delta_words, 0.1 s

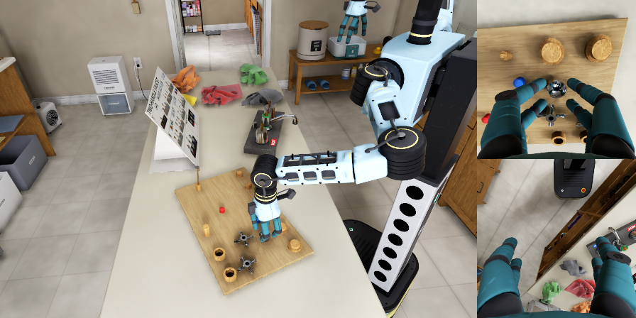R 451 398 1336, 0 100 0, -70 0 -71, 112, tips 19 -66 131, 19 66 131, -19 66 131, -19 -66 131. L 50 721 604, 0 100 1, 38 0 -93, 30, tips 19 23 131, 19 -23 131, -19 -23 131, -19 24 131. Base. Camera 767, -2 61 80, 100 4 0

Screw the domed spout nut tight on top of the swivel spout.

R right 0 L left 1 down 19 away 1 tipaway 0t500500500i500500499m500501499r500500500 B500500500
